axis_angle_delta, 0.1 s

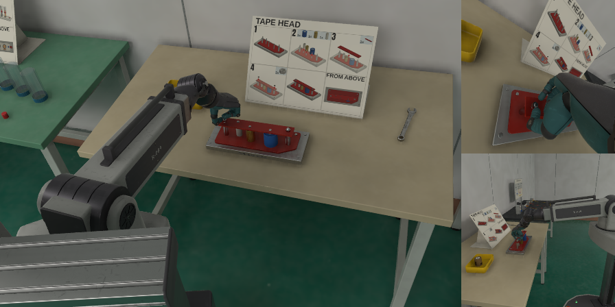R 600 -245 89, -2 1 -100, 66 -75 -2, 5, tips 18 30 104, 18 65 105, 7 36 86, -8 31 78, -18 32 70. Base. Camera -508 -346 1058, 70 6 -71, -1 -100 -10

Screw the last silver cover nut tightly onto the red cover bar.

position: 0.2 -0.2 0.1; rotation: 0.01 -0.04 1.00 24.6; gripper: 0.5; thumb: 0.0 -0.1 0.0; index: 0.0 0.0 -0.1; middle: 0.0 0.0 0.0; ring: 0.0 0.0 0.0; little: 0.0 0.0 0.0
